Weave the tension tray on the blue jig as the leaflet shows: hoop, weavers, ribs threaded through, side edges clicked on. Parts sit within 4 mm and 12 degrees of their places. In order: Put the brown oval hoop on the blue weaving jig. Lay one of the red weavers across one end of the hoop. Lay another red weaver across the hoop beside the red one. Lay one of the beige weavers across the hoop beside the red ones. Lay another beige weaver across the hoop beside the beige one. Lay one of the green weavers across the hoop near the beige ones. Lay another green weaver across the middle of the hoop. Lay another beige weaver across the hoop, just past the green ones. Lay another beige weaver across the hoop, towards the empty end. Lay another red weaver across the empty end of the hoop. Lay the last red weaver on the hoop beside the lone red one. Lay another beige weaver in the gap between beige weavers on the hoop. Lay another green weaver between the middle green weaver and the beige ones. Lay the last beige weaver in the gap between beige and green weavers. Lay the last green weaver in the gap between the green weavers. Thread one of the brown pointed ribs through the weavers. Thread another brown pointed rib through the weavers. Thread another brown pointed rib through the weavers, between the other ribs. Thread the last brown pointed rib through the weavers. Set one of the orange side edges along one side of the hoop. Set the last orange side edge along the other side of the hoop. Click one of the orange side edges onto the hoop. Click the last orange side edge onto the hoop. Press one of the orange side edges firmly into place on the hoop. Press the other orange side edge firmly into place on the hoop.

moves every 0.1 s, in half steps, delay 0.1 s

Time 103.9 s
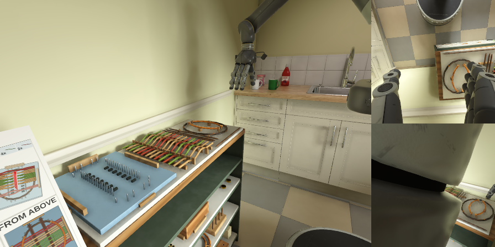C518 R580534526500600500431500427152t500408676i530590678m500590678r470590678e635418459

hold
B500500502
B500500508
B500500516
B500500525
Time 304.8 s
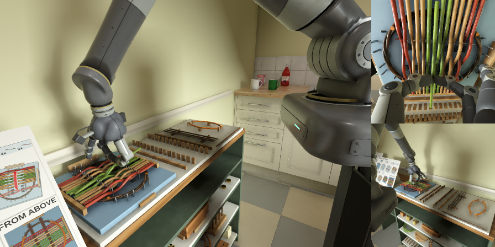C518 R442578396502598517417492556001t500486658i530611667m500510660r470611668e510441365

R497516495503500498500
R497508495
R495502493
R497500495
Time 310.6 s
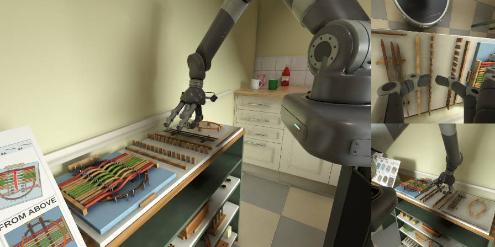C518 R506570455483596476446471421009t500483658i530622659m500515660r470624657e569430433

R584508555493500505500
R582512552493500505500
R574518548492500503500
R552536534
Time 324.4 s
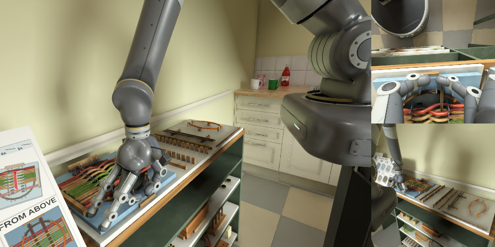C518 R470586364497600498435497424010t500482658i530624657m500516661r470624657e520430372

R505446507
R517448530497498502500
R531458557495498503500
R543476580492498503500
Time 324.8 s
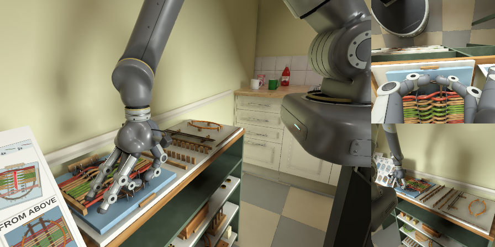C518 R471575367496600497435495424010t500482658i530625657m500516661r470624657e528423375

R547492587492498503500
R549500588494498505500
R550500590494498505500e541492564
R551500591494498505500e543494563
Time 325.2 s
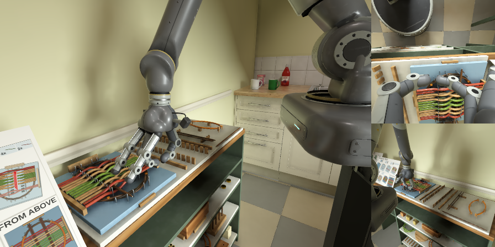C518 R481572385493599492437489423010t500482658i530625657m500516661r470624657e538419389

R550500590493498505500
R550502587493498505500
R550500590493498505500
R551500592493498505500
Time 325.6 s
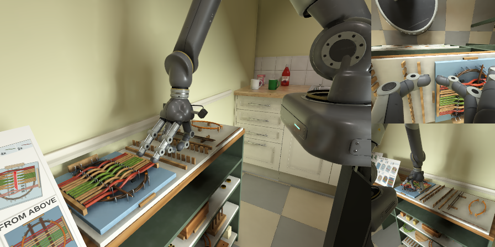C518 R492572405489599487439483423010t500482658i530625657m500516661r470624657e549418404

R552500593492498506500
R552502596492498506500
R552502596493498505500
R552500593493498505500
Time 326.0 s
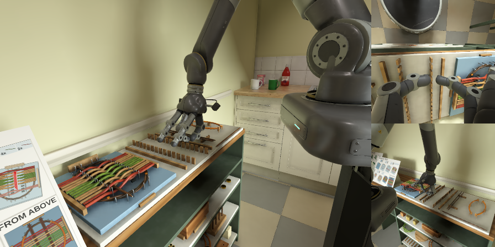C518 R504572425485597481441476423010t500482658i530625657m500516661r470624657e562421419

R552500593493498505500
R552500593493498505500
R550502594493498505500
R549504593493498505500
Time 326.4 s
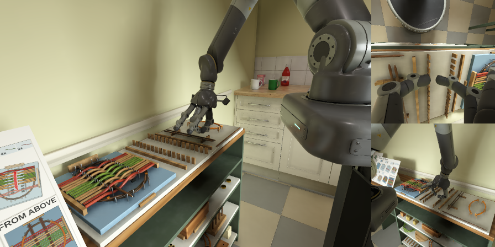C518 R515572446482595475444469423010t500482658i530625657m500516661r470624657e575426430

R549506588493498505500
R539524568495498503500
R522548541497498502500
R508554519
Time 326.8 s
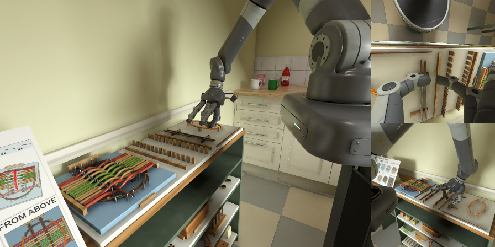C518 R525574464478593470447463424010t500482658i530625657m500516661r470624657e584434439

R502542506
R501522502
R502508499
hold
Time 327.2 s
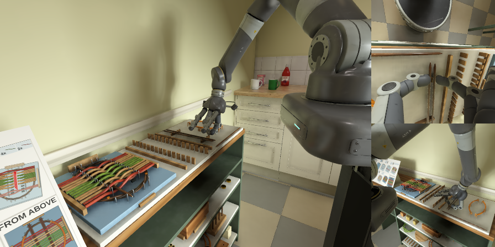C518 R526583467478592469448462424010t500482658i530625657m500516661r470624657e584441445

hold
hold
R499512498
R499524498
